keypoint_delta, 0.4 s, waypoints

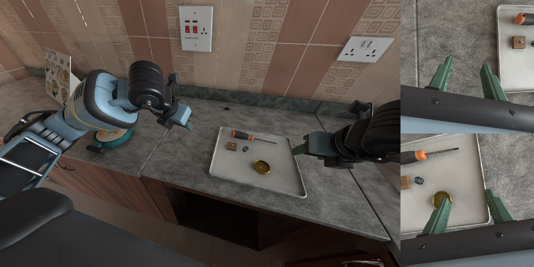R 313 305 243, 12 86 50, 97 0 -22, 58. L -59 291 358, 23 85 47, 88 3 -48, 46. Base. Head 17 43. Camera 444, 0 68 73, 100 0 0

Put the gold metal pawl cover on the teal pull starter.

R429550540493499504511501496 L500500500486509491514491509 B500500500 E501500
